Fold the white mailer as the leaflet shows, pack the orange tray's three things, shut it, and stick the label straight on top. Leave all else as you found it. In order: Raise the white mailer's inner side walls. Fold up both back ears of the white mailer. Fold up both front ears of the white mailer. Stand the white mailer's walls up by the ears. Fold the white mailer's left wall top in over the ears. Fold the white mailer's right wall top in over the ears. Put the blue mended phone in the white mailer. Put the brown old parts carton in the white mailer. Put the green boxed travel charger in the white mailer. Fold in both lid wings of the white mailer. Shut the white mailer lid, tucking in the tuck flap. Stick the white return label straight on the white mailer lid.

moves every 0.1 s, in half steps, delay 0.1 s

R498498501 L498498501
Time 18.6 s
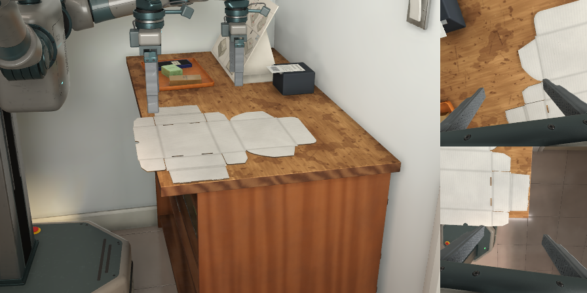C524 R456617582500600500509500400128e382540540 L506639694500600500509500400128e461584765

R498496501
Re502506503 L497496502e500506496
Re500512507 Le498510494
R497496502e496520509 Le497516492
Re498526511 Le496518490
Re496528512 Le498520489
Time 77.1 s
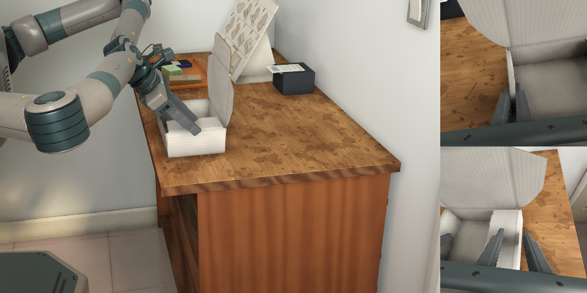C524 R478648614560575528520520404042e420601513 L467659667563576514521500402009e424584739

R501560497468500494500e535502551
R499562498471500495500e533506548
R499548498479500497500
R498528494487500499486
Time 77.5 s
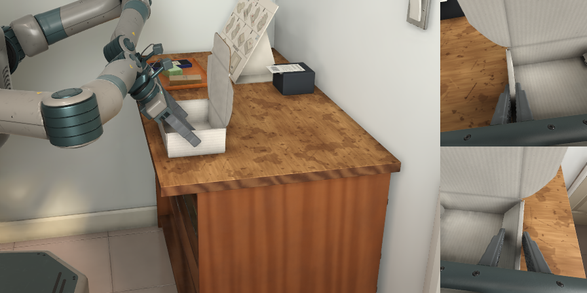C524 R478657614562576516521504402038e425601520 L467659667563576514521500402009e424584739

R501510487
R501506487498500501490
R500506486498500501490
R501506487496500500490 L498502501500500500515
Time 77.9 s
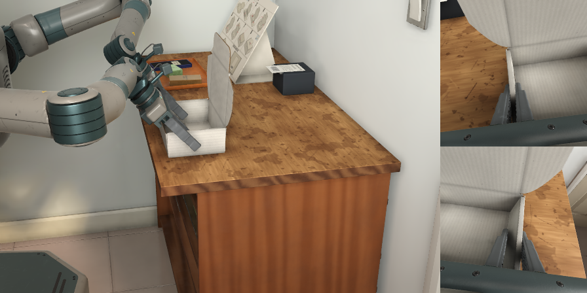C524 R478659613563576515521502402023e425602519 L467659667563576514521500402009e424584739

R500508488494500502490
R500508493494502502490 L500500500
R500508493494502502491
R500506496496502500493
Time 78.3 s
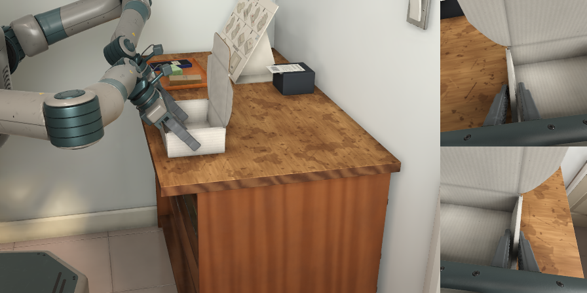C524 R479659612563576515521502402010e424602518 L467660667563576514521500402024e424584739

R499506498496500500495
R499506498498500501495
R499506498498500501500
hold
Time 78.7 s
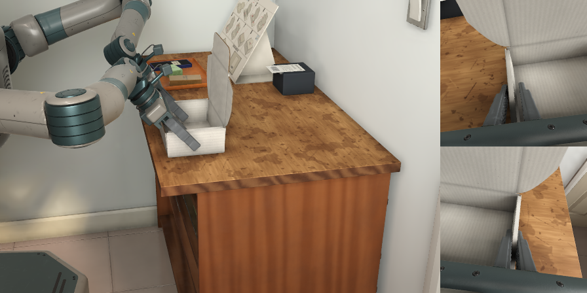C524 R479659612563576514521500402008e425601519 L467659667563576514521500402024e424584739

hold
hold
L498498501
L497498502
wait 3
L499484503498500508500
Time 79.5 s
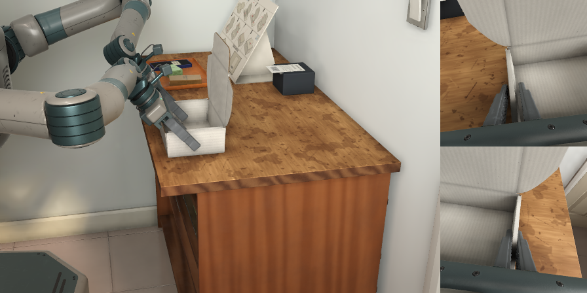C524 R479659612563576514521500402008e425601519 L467659667563576514521500402024e424584739

L501470502496500519500
L501450502493500530500e477462519
L500438500491500539500e476460518
L500428500490500544500
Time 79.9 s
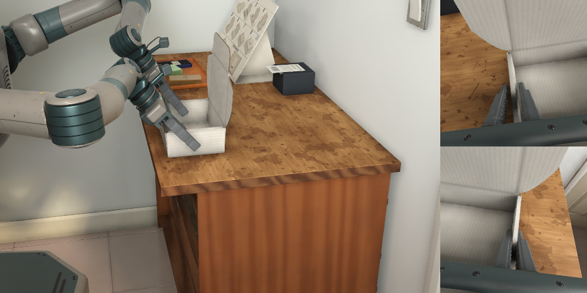C524 R479659612563576514521500402008e425601519 L467654667552584512521500402024e421580742

L502426496490500547500
L506434484488502548500
L511444469487502546494
L518456450484502546500
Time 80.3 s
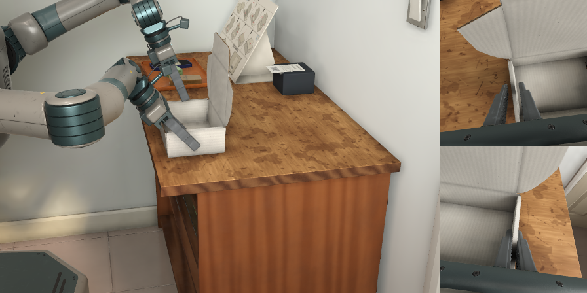C524 R479659612563576514521500402008e425601519 L468644666532595507521500402024e419576742

L524466437483502544485
L527476423484506539500
L529482411484512531476
L529492396487522517500e539520402
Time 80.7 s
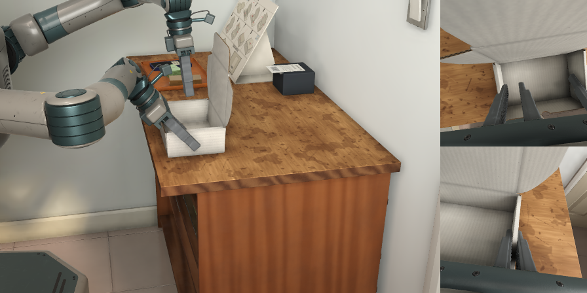C524 R479659612564576513521500402008e425601519 L473638654506600497519496402015e426579729

L529498382487532506500e534518398
L528502373489540498500
L527504367488544493500
L528504366489544490500
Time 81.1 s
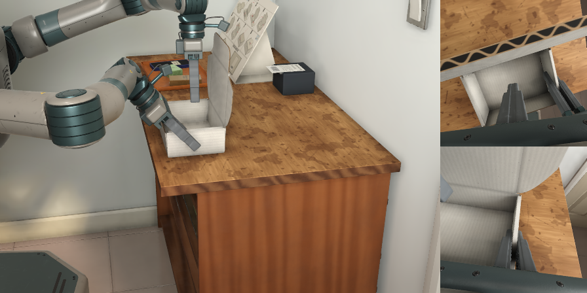C524 R479659612564576514521500402008e425601519 L478638635502599490500490401000e431582713

L527510371489542490500
L523522391490536492500e515528405
L517538415493528493500
L510550449
